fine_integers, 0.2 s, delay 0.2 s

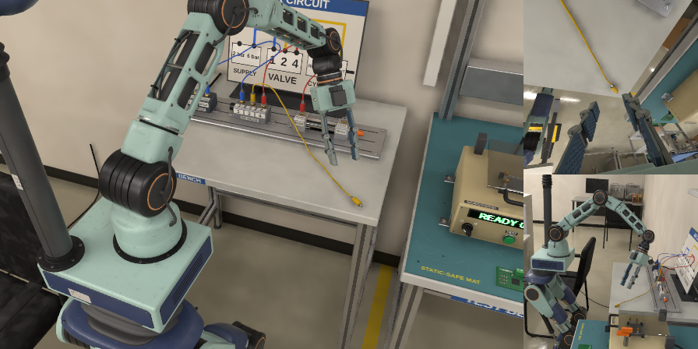R 483 -282 117, -35 -37 -86, 63 -77 8, 48. Camera -519 -489 911, 70 30 -65, 39 -92 -1
48321,-28170,11682,26580,9207,-6818,4789

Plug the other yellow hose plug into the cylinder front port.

46508,-33128,6220,24651,10238,-9845,4789
